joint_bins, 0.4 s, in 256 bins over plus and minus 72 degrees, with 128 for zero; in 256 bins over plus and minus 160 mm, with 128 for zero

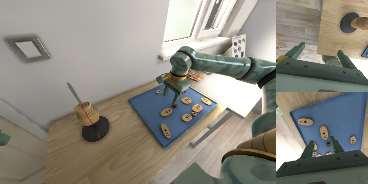R joints 105 78 -87 125 -125 113 -83, 416 -349 169, 1 1 -100, 100 4 1, 55. L joints 139 59 -101 122 156 -120 103, 414 256 298, 0 0 -100, 0 -100 0, 110. Torso joints 219. Base. Head -28 42. Camera 194 -40 519, 66 -35 -67, -47 -88 0

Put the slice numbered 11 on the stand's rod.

112 158 119 132 127 100 117 127 128 128 128 128 128 128 128 255 128 128 128 128 128 128
